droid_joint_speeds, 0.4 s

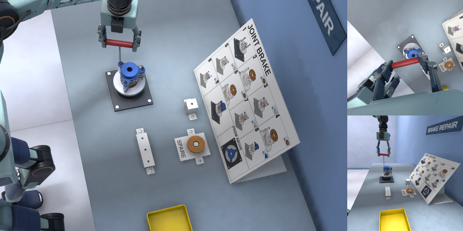R joints -29 19 -4 98 2 63 135, 462 208 1054, 1 1 -100, 94 -35 0, 78. Torso joints 354. Base. Camera 278 -641 2384, 19 39 -90, 96 -25 9

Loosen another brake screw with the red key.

[0.09, -0.03, -0.04, 0.03, 0.01, 0.00, -0.13, 0.51, 0.000, 0.000, 0.000, 0.000]
